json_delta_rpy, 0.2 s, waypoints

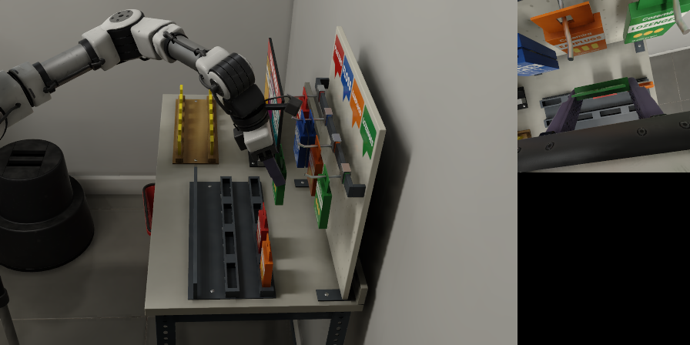R 836 -103 237, 43 0 -90, 0 -100 1, 64. Base. Camera 677 -1064 971, 10 79 -61, 99 -8 6

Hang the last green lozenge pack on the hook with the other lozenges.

{"arm": {"position": {"x": 12.2, "y": -71.6, "z": 17.8}, "rotation": {"roll": 0.1, "pitch": 0.2, "yaw": -0.2}, "grip": 0.57}, "base": {"forward": -0.2, "left": 0.0, "turn_left": 0.0}}
